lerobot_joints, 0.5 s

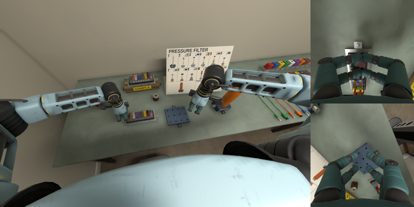R joints 89 77 -104 132 -100 80 91, 349 -268 136, -1 0 -100, -82 58 0, 17, tips 19 -17 131, 19 16 131, -19 17 131, -19 -17 131. L joints 77 38 -102 104 -106 73 69, 424 119 51, 0 -1 -100, 100 -2 0, 0, tips 19 6 109, 19 -7 109, -19 -7 107, -19 6 107. Torso joints 798. Base. Head -11 58. Camera 120 -14 623, 52 -10 -85, -19 -98 0
{"right_j1.pos": 89.5, "right_j2.pos": 77.4, "right_j3.pos": -104.0, "right_j4.pos": 132.1, "right_j5.pos": -99.8, "right_j6.pos": 79.6, "right_j7.pos": 91.0, "right_grip.pos": 15, "right_thumb_x.pos": 18.6, "right_thumb_y.pos": -16.5, "right_thumb_z.pos": 131.3, "right_index_x.pos": 18.6, "right_index_y.pos": 16.5, "right_index_z.pos": 131.3, "right_middle_x.pos": -18.6, "right_middle_y.pos": 16.6, "right_middle_z.pos": 131.3, "right_ring_x.pos": -18.6, "right_ring_y.pos": -16.6, "right_ring_z.pos": 131.3, "left_j1.pos": 77.1, "left_j2.pos": 37.8, "left_j3.pos": -102.5, "left_j4.pos": 104.1, "left_j5.pos": -105.6, "left_j6.pos": 72.7, "left_j7.pos": 68.8, "left_grip.pos": 0, "left_thumb_x.pos": 18.6, "left_thumb_y.pos": 6.0, "left_thumb_z.pos": 108.7, "left_index_x.pos": 18.6, "left_index_y.pos": -7.1, "left_index_z.pos": 108.9, "left_middle_x.pos": -18.6, "left_middle_y.pos": -6.6, "left_middle_z.pos": 107.4, "left_ring_x.pos": -18.6, "left_ring_y.pos": 6.0, "left_ring_z.pos": 107.2, "t1.pos": 797.7, "forward.pos": 0.0, "left.pos": 0.0, "turn_left.pos": 0.0, "pan.pos": -10.9, "tilt.pos": 58.2}

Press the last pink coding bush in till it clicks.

{"right_j1.pos": 89.5, "right_j2.pos": 77.1, "right_j3.pos": -104.0, "right_j4.pos": 131.8, "right_j5.pos": -99.7, "right_j6.pos": 79.6, "right_j7.pos": 90.9, "right_grip.pos": 15, "right_thumb_x.pos": 18.6, "right_thumb_y.pos": -16.5, "right_thumb_z.pos": 131.3, "right_index_x.pos": 18.6, "right_index_y.pos": 16.4, "right_index_z.pos": 131.3, "right_middle_x.pos": -18.6, "right_middle_y.pos": 16.2, "right_middle_z.pos": 131.5, "right_ring_x.pos": -18.6, "right_ring_y.pos": -16.2, "right_ring_z.pos": 131.5, "left_j1.pos": 75.2, "left_j2.pos": 36.4, "left_j3.pos": -103.4, "left_j4.pos": 101.1, "left_j5.pos": -106.7, "left_j6.pos": 71.1, "left_j7.pos": 67.9, "left_grip.pos": 1, "left_thumb_x.pos": 18.6, "left_thumb_y.pos": 4.6, "left_thumb_z.pos": 108.1, "left_index_x.pos": 18.6, "left_index_y.pos": -5.8, "left_index_z.pos": 107.9, "left_middle_x.pos": -18.6, "left_middle_y.pos": -5.5, "left_middle_z.pos": 107.6, "left_ring_x.pos": -18.6, "left_ring_y.pos": 6.0, "left_ring_z.pos": 108.2, "t1.pos": 797.2, "forward.pos": -0.2, "left.pos": -0.2, "turn_left.pos": 0.0, "pan.pos": -10.9, "tilt.pos": 58.2}
